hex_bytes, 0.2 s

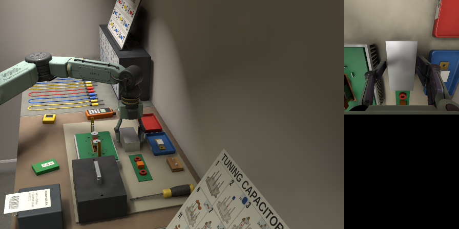R -111 710 1190, 0 100 0, 95 1 31, 74. Base. Camera 750, 3 45 89, 100 -7 0

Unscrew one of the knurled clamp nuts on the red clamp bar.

8007FF7B580080080061C800800800
